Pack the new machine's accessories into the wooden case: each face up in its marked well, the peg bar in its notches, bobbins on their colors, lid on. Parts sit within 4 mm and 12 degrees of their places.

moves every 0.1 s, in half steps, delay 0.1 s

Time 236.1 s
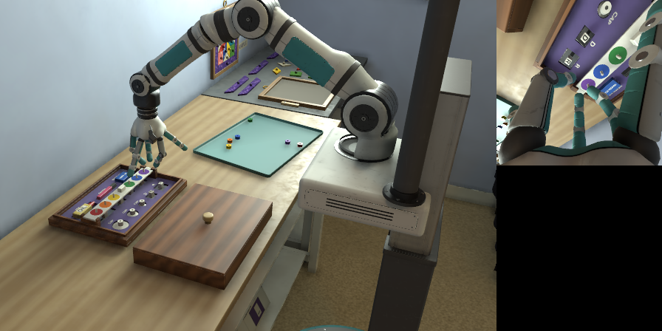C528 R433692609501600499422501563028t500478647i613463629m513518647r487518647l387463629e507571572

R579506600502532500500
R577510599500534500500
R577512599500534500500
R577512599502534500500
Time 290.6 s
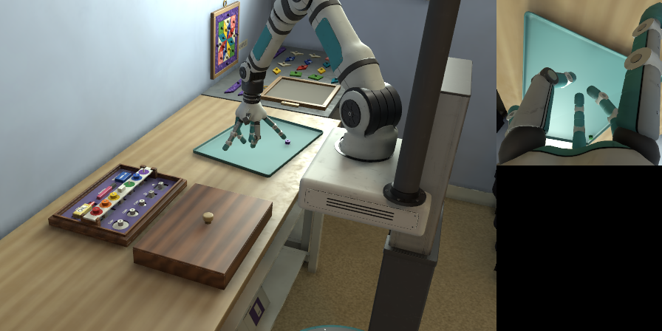C528 R510698661500600500457500590028t500478647i609464633m513518647r487518647l388463629e542559599

R591516589500516500500
R591518587502516498500
R586518582502514498500
R575518573502512500500
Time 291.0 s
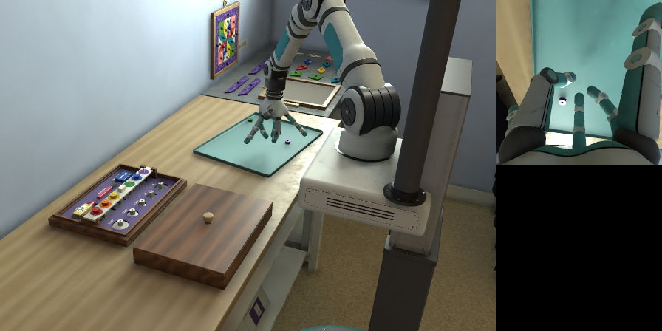C528 R530702681500600499468501595028t500478647i609464633m513518647r487518647l388463629e552567610

R563516559502510500500
R546514545502508498500
R532512529502506498500
R520510517
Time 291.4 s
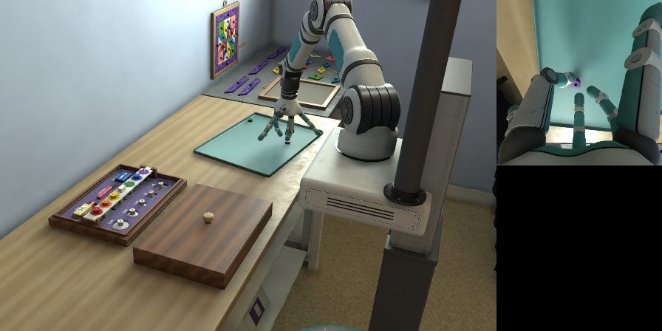C528 R542706693500600500475500597028t500478647i609464633m513518647r487518647l388463629e558576618

R511506508500502500500
hold
hold
hold
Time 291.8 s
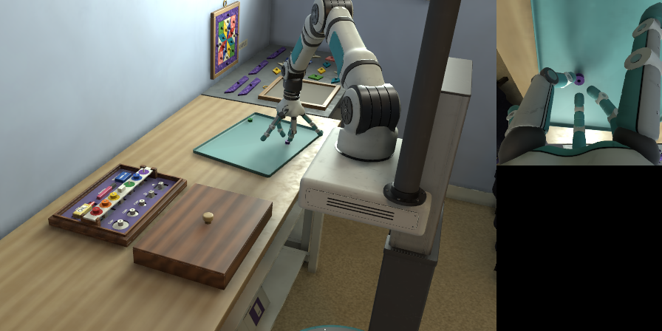C528 R544707695500600500476500597028t500478647i609464633m513518647r487518647l388463629e560578619

R500498498
hold
R501504496
R501512496502500500500
R501516496
R501514496
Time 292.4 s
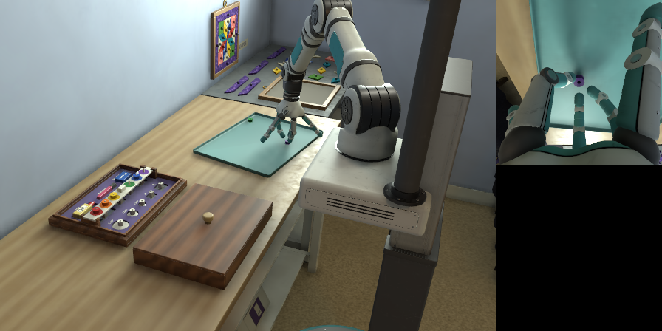C528 R544709695500600500476500597028t500478647i609464633m513518647r487518647l388463629e560579620

R500512498
R502508498
hold
hold
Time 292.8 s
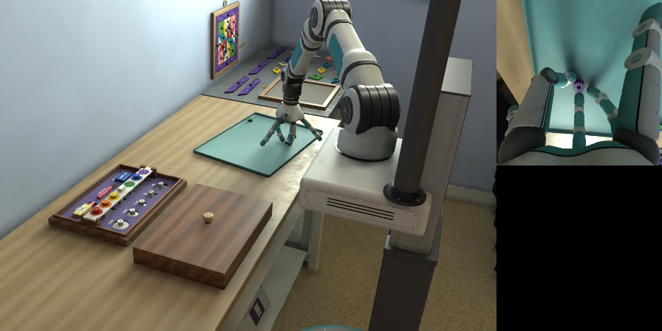C528 R544712695500600500476500597028t500478647i609464633m513518647r487518647l388463629e559581620

R500500498t500503500m499498500r502497500
Rt500506500m497496500r503495500
Rm497496500r503495500
Rt500506500m497496500r504495500
Rm497495500r504495500
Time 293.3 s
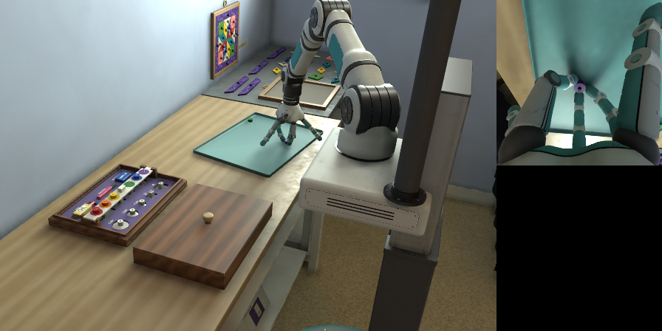C528 R544712695500600500476500597019t500483647i609464633m511515647r489514647l388463629e559581620

Rt500503498m498497498r502498498
Rt500507495i502500499m496495496r504495496l504501504
Rt500512493i498501502m494492494r506492494l506502505
Ri495502504l506502505
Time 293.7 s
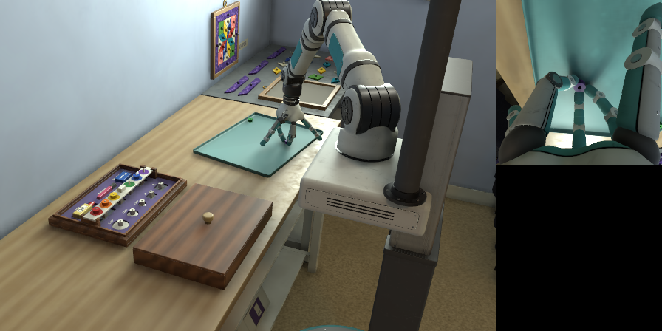C528 R544712695500600501476500597016t500484647i609465633m510514647r491513647l388463630e559581620

Ri493502505l506502505
Rt500510494i494502505l506502505
Ri494502504l506502505
Ri494502504l506502504
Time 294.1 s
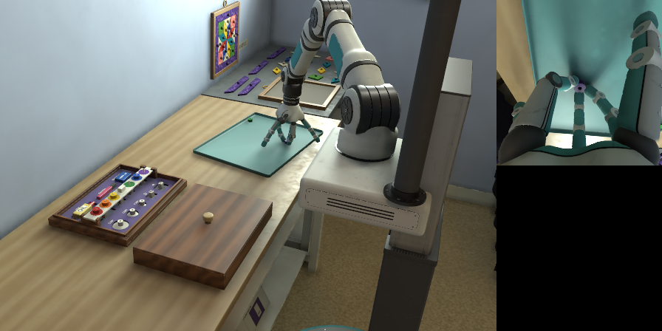C528 R544712695500600501476499597015t500485646i603467637m510513647r491512647l396466636e559581620

R501496496
R495486491500498500500i496501502l503501502
R486474484500496500500i496501502l505502503
R471464476500492500500i496501502
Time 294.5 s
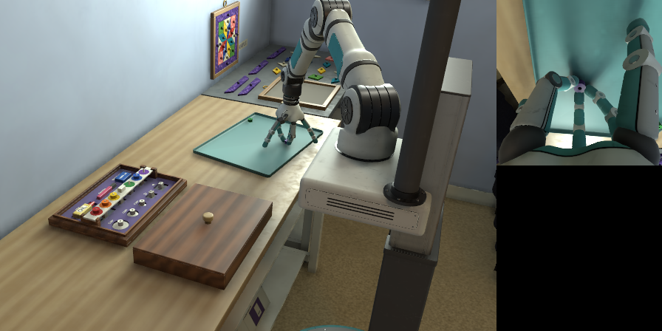C528 R544711694500600500475500597015t500485646i597469642m510513647r491512647l402468641e559580620

R453462463498486500500i496501502
R432460450500480500500
R415462440500478500500i497501502l502501501
R406466433500474500500
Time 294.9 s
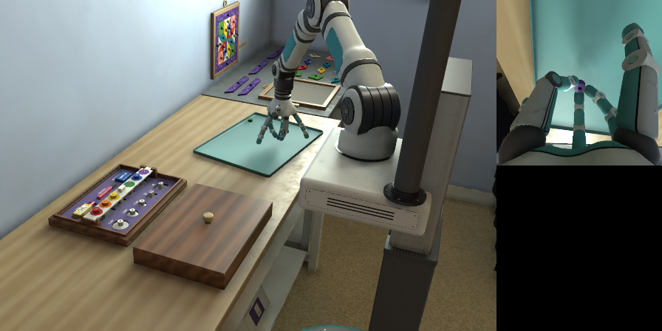C528 R533704687500600500466500594015t500485646i592470644m510513647r491512647l406469643e554572614

R401470428500472500500
R399474426498472502500t500510495l502501501
R399476426498472502500i501500499
R399478428500472500500
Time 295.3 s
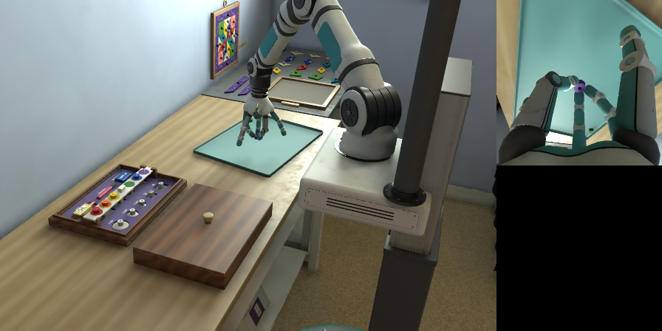C528 R511697672500600500447500585015t500485646i590471645m510513647r491512647l408470644e544564605

R397482425500472500500i500500499l502500501
R397484425498472502500i498500500
R399486428498472502500
R399488428500470502500
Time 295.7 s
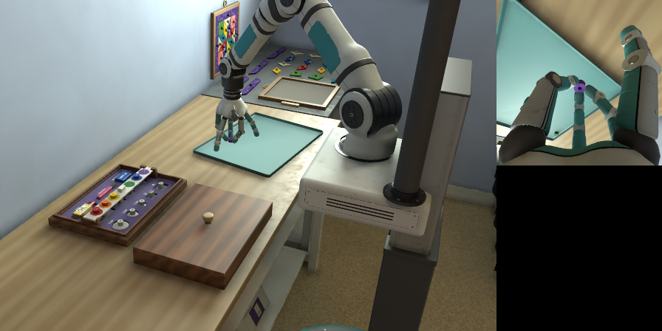C528 R488694655501600500430500572015t500485646i590471644m510513647r491512647l410471645e534561596

R397490427500470502500
R399490428500472500500
R399492426500472500500
R399496426498472502500
